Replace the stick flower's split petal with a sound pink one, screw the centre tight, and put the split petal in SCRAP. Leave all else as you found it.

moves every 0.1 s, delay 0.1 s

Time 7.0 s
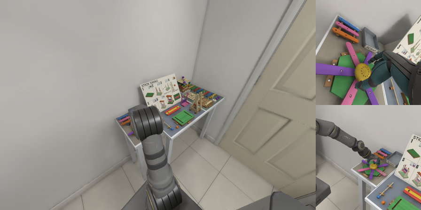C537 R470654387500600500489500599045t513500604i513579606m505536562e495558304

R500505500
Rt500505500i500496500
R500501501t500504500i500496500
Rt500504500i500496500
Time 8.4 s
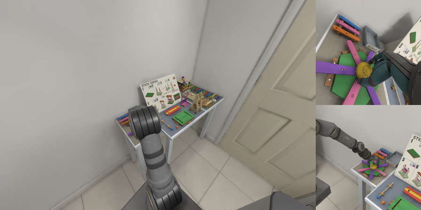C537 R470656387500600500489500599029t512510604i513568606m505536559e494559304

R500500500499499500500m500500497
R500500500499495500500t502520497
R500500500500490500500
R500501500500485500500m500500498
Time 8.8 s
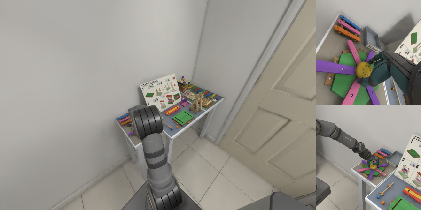C537 R470656387500600499486501599029t513511604i513568605m505536555e495559305

R500501500500482500500
R500501500500480500500
R500501500500478500500t498520497m500501499
R499501500499478501500
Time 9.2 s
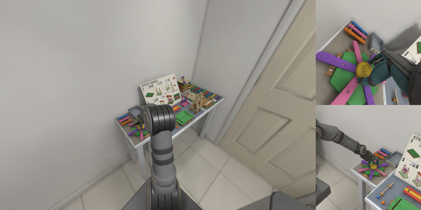C537 R470656387501600500463500593029t515511604i513568605m505537554e505559308

R499501500499478501500
R500501500500478501500
R500501500500478501500
R500501500500478501500
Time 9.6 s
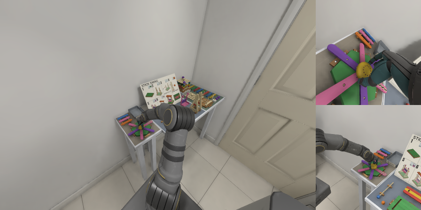C537 R470656387500600500439500579030t513511604i513568605m505537553e521563314

R500501500500478500500
R500500501500479500500
R500500501500481500500
R500500501500487501500
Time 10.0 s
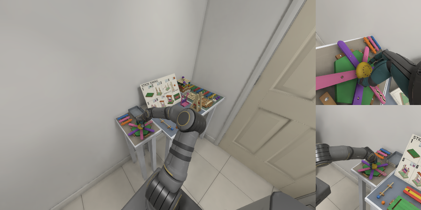C537 R470656387500600500420500560030t512510605i513568605m505537553e534573318

hold
hold
hold
R498500501t501516498i501485498
R497500502t500505500i500495500
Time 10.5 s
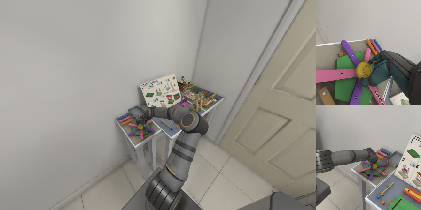C537 R470656387500600500415500553030t513510605i513568605m505537553e538577320

R494500503t500499500i500501500
R493500504i500502500
R492500504t500501500i500503500
R493500506t500502500i500504500
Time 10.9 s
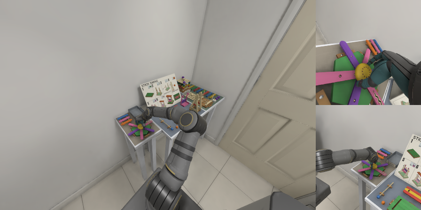C537 R468656388500600500415500553037t513504604i513569605m505537553e537577321

R495500512500500500500t500501500i500506500m500500501
R497500519t500498500i500510500m500499505
R494500523i500508500m500499506
R489500522t499503501m500499506
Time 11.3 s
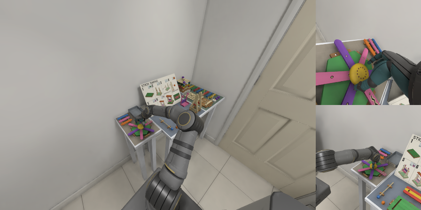C537 R467656392500600500415500553049t513495604i513577606m505537556e535579323

R483500516t500505501m500500505
R479500510t502507502
R477500502t504509502
R477500495t507509502
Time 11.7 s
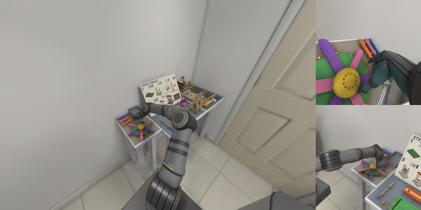C537 R462656398500600500415500552050t507496604i513580605m505536562e531583328

R480500487t509507501
R485500482t511503501
R493500478t512498500
R501500478t509494500
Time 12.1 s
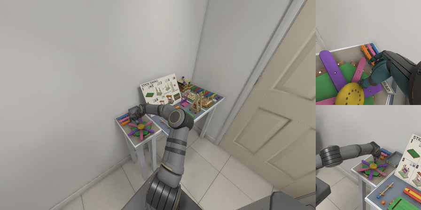C537 R456656394500600500415500552038t512508605i513580605m505536562e528581328

R509500480t506492500e511491489
R514500484t502490499
R519500491t498489499
R521500497t496490498
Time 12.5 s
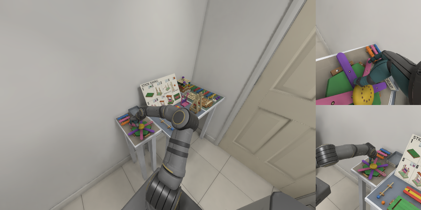C537 R459656387500600500415500553042t521503605i513580605m505536562e530577324

R521500506t495492499
R518500513t494494499
R512500519t492497499
R506500521t491501500
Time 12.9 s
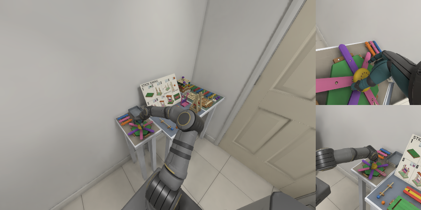C537 R466656389500600500415500553053t520492603i513580605m505536562e535578323

R497500521t491505501
R490500519t493507501
R483500514t495509501
R479500509t499510501
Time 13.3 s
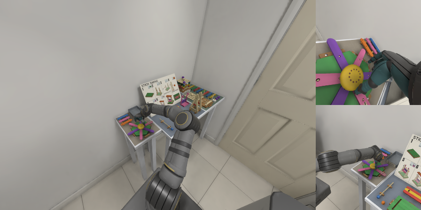C537 R465656396500600500415500553053t508493603i513580605m505536562e534582326

R477500500t503509501
R478500493t506507501
R482500486t508504501
R487500481
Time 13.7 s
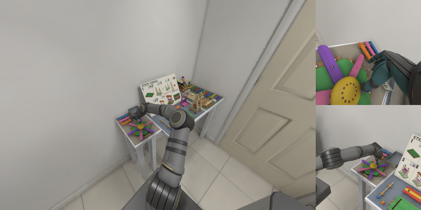C537 R458656396500600500415500552042t504504603i513580605m505536562e529583328

R496500478t509497501
R503500478t508493501
R511501481t508490500
R517501485t505487500
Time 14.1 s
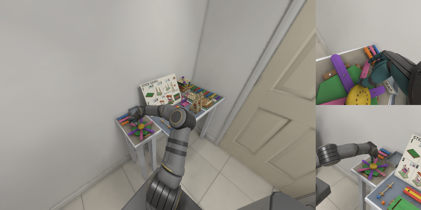C537 R456656389500600500415500552037t515509605i513580605m505536562e529578326

R521500493t501487499
R522500500t497489499
R520500508t495492498
R517500515
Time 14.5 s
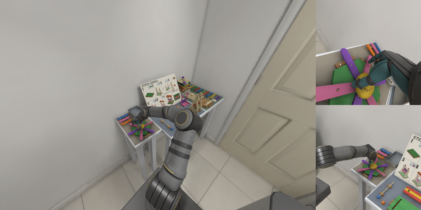C537 R463656387500600500415500553050t521496604i513580605m505536562e533576322

R510500520t493499499
R503500522t492502500
R494500521t493505501
R487500518t494507501
